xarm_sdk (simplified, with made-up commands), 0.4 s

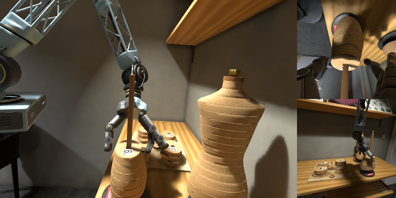R 488 -249 191, -20 -51 -84, 94 -35 -1, 112, tips 0 -71 176, 30 119 162, 0 64 178, -30 117 163. Camera 329 -734 449, 40 90 -17, 92 -40 7
arm.set_servo_cartesian([488.1, -249.0, 191.1, -179.6, 33.3, 69.9])
arm.set_gripper_position(626)
arm.move_thumb(0.0, -71.2, 176.3)
arm.move_index(30.3, 119.3, 161.7)
arm.move_middle(0.0, 64.3, 178.2)
arm.move_ring(-30.3, 117.2, 163.5)

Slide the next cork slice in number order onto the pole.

arm.set_servo_cartesian([514.1, -186.7, 228.6, -179.5, 30.8, 69.8])
arm.set_gripper_position(517)
arm.move_thumb(0.0, -61.0, 176.0)
arm.move_index(30.3, 123.1, 158.0)
arm.move_middle(0.0, 57.3, 178.4)
arm.move_ring(-30.3, 123.0, 157.8)
